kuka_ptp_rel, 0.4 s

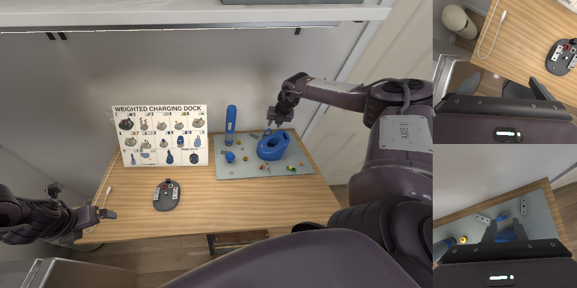R joints 101 62 -123 65 -54 2 -49, 583 -559 125, 28 -18 -94, -57 -82 -1, 35. L joints 115 68 -130 128 -63 -15 145, 412 268 136, 24 0 -97, 0 -100 0, 110. Torso joints 864. Base. Camera 128 -33 673, 61 -26 -75, -40 -92 0

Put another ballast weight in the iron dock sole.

R: PTP_REL {A1 -11.62, A2 -5.36, A3 -0.16, A4 -19.97, A5 7.97, A6 10.09, A7 -3.64}
